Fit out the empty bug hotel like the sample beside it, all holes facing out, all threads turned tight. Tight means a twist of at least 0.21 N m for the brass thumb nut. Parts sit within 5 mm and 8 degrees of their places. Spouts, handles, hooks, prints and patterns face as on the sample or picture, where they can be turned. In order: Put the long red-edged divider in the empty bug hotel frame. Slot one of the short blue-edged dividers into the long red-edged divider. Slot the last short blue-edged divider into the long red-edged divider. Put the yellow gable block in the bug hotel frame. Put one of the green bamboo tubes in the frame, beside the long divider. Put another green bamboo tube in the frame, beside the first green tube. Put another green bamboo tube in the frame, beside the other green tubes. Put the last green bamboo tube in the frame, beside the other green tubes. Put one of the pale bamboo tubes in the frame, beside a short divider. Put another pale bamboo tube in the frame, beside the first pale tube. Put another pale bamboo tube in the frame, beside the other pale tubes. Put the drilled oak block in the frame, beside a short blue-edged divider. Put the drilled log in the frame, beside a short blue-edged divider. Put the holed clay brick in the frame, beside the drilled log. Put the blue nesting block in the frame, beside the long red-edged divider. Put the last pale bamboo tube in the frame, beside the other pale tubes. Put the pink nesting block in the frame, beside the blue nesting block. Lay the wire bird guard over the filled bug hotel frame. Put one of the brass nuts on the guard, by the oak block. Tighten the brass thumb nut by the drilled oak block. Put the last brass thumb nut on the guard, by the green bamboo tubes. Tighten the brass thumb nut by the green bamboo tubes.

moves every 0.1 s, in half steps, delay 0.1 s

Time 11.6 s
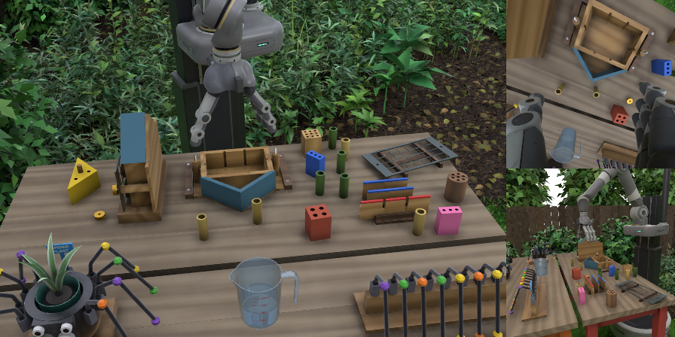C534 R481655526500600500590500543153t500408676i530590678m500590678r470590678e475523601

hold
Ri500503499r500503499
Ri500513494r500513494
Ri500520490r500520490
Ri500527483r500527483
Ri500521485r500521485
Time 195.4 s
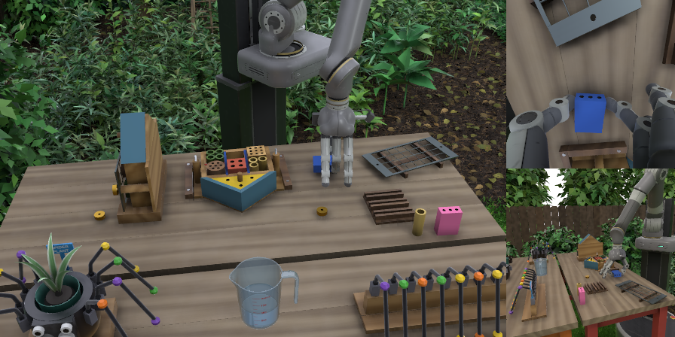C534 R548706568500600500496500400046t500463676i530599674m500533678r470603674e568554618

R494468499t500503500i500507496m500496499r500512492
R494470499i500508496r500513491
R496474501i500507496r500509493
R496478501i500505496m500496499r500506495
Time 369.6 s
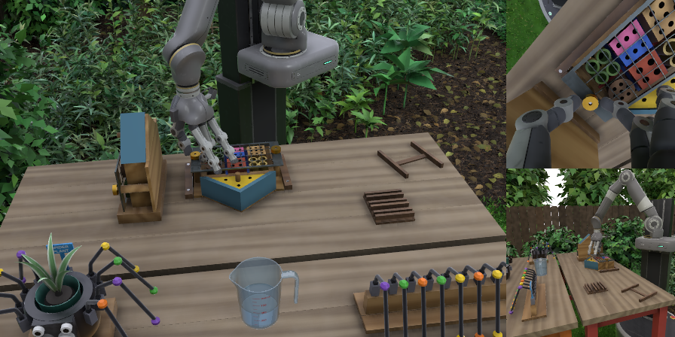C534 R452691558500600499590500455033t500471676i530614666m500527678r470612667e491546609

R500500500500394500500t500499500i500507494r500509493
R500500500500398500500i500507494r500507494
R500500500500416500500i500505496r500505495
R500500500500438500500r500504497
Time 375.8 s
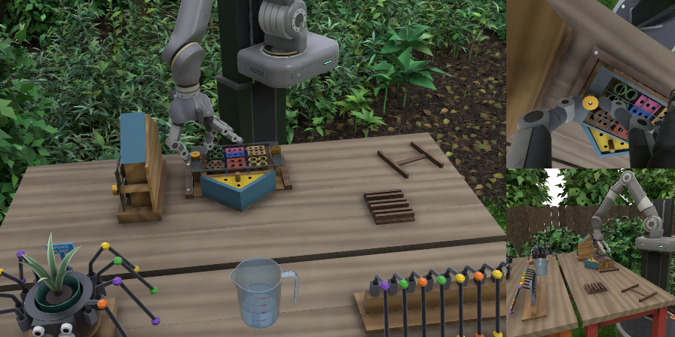C534 R452691558500600500586500552025t500474676i530625657m500523678r470622660e485546613

R500500500500506500500t500509497i500493506m500484494r500498502
R500500500500526500500t500513495i500493506m500478491r500494505
R500498500500548500500i500492506m500480492r500492506
R500498500500576500500t500513495i500492506m500479492r500492506
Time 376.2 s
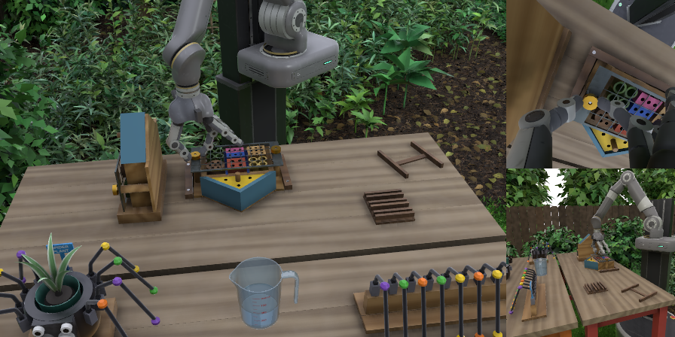C534 R452691558500600500592500539021t500476675i530618662m500520677r470617664e486546612

R500498500500598500500i500492506r500494504
R500498500500606500500i500492505r500498501
R498498501500606500500i500492505e530500480
R498498501500606500500i500492505r500503498
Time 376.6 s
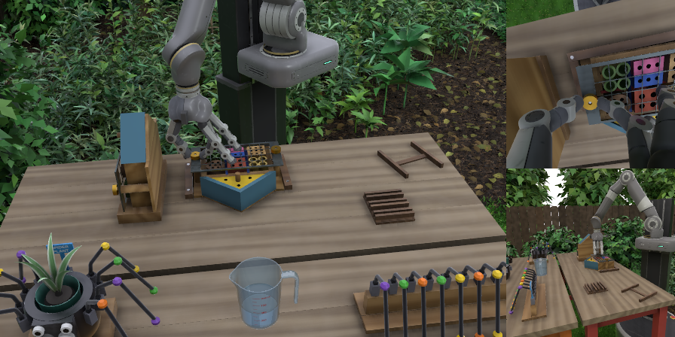C534 R452691558500600500594500466021t500476675i530608669m500520677r470605672e491546609

R500498500500606500500i500492505
R501498502500608500500
R501498502502608499500
R501498502502606499500
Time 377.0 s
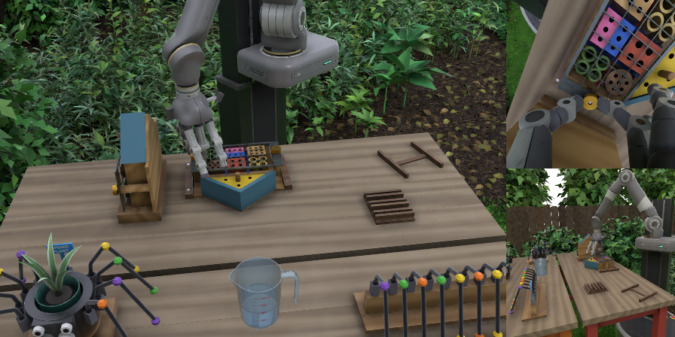C534 R452691558501600500538499407021t500476675i530600675m500520678r470605672e497547604

R501498502501602502500
R501498502501584502500
R501498502500560500500
R501498502500532500500
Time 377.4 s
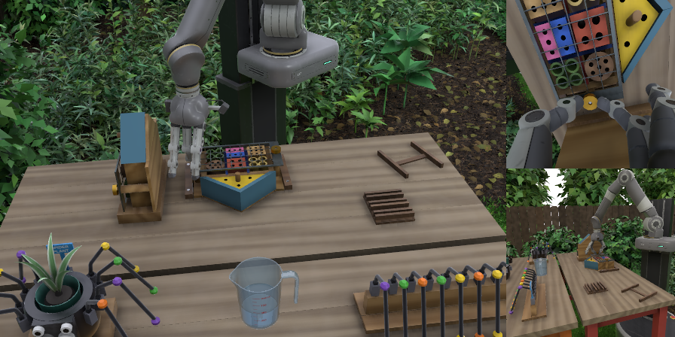C534 R452691558500600500468500405021t500476675i530599675m500520678r470605672e502548601

hold
hold
Rt500510497m500484494r500502499
R501498502500496500500t500503499m500495498r500501500
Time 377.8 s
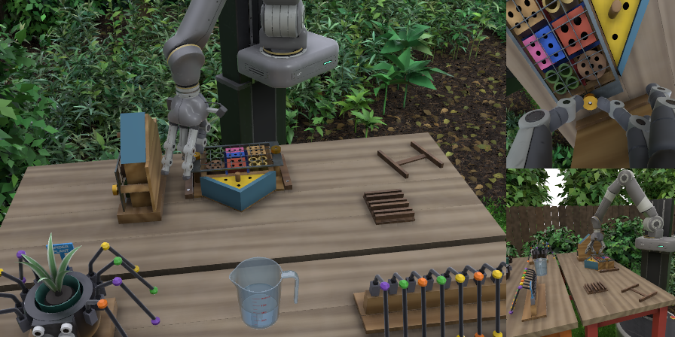C534 R452691558500600500460500408021t500476675i530599675m500520678r470605672e502548601

R501498502500476500500t500499500m500501500
R501498502500450500500t500498500m500502500
R501498502500422500500t500497500m500502500
R500500500501402502500t500496500m500502500
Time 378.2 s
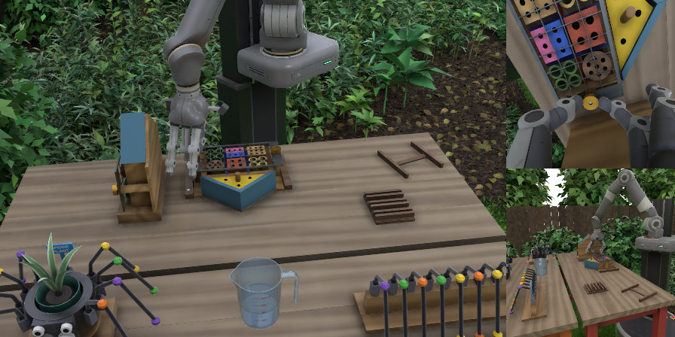C534 R452691558500600500486500401026t500474675i530599675m500524678r470605672e499547603

R500500500501394502500i500502499m500502500r500502499
R500500500500394500500t500499500i500507496m500503500r500506496
R500500500500394500500t500499500i500514491r500512491
R500500500500394500500i500515490r500512491
